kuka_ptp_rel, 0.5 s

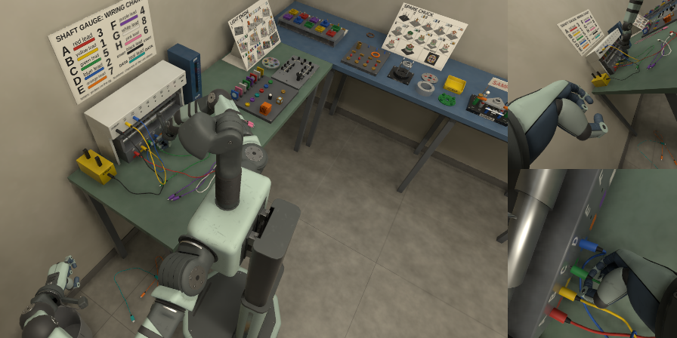R joints 102 46 30 76 14 -8 75, 610 -355 891, 65 59 -48, -9 -57 -82, 0, tips 14 29 90, 16 45 92, 5 37 59, -9 34 52. L joints 148 101 49 117 59 -32 -98, 392 302 1100, 5 -41 -91, -67 67 -33, 14, tips 14 -21 90, 14 -58 92, 5 -37 62, -8 -34 56. Torso joints 807. Base. Camera -157 462 2106, 19 -59 -79, -91 -40 8

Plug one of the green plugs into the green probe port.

R: PTP_REL {A1 -0.53, A2 -1.26, A3 0.43, A4 -2.84, A5 0.29, A6 -2.09, A7 0.37}
R: SET_thumb({thumb_x -0.1, thumb_y 3.0, thumb_z -1.0})
R: SET_index({index_x 0.3, index_y -1.5, index_z -0.3})
R: SET_middle({middle_x 0.1, middle_y 0.1, middle_z -2.4})
R: SET_ring({ring_x 0.0, ring_y 1.7, ring_z -2.6})
L: PTP_REL {A1 -0.07, A2 -0.41, A3 -0.42, A4 -0.26, A5 -0.51, A6 -0.02, A7 0.07}
L: GRIP(13.3)
